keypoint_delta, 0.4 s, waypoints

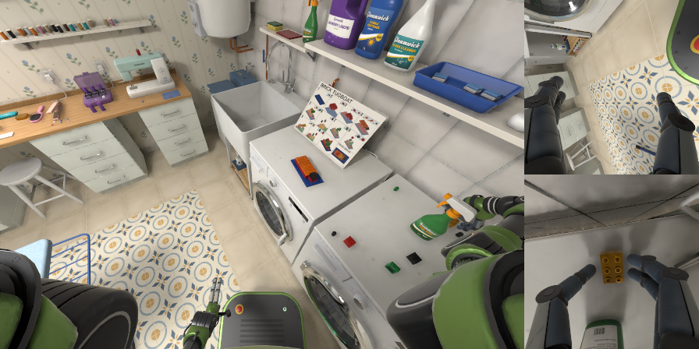R 807 716 327, 9 99 5, 47 0 -88, 44, tips 0 -31 146, 12 30 147, -12 30 147. L -222 1083 96, 0 69 72, 0 72 -69, 126, tips 0 75 145, 12 -74 147, -12 -74 147. Base. Head 0 52. Camera 1595, 0 78 62, 100 0 0

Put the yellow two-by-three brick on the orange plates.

R500505500505499490495499508t500508500i500492500m500491500 L500500500500500500500500500 B500500500
